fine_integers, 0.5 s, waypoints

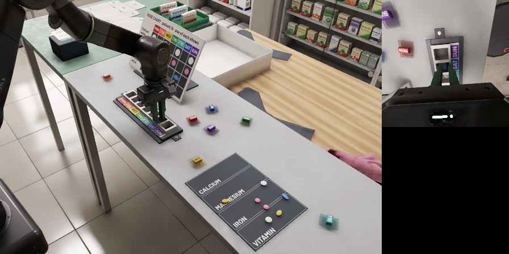R 626 -18 39, 0 0 -100, -99 10 0, 14. Base. Camera 80 -722 729, 54 55 -64, 71 -70 -1
62585,-1777,3906,21022,-23280,27,1448,0,0,0

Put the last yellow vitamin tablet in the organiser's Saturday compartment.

61690,-5636,5606,22120,-22289,13,2247,0,0,0
